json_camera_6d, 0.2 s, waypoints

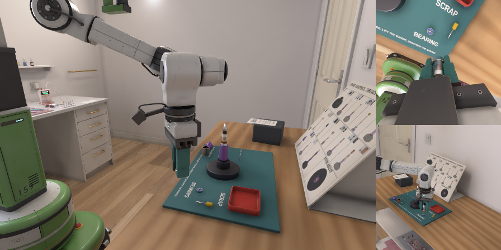R -17 103 512, 1 96 30, 33 28 -90, 25. Base. Camera 340, 0 -96 -29
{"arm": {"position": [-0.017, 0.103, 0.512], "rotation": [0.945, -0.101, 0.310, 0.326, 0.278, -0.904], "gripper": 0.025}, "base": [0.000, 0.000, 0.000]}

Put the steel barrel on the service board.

{"arm": {"position": [-0.022, 0.152, 0.522], "rotation": [0.967, 0.071, -0.243, -0.253, 0.289, -0.923], "gripper": 0.000}, "base": [0.000, -0.001, 0.000]}
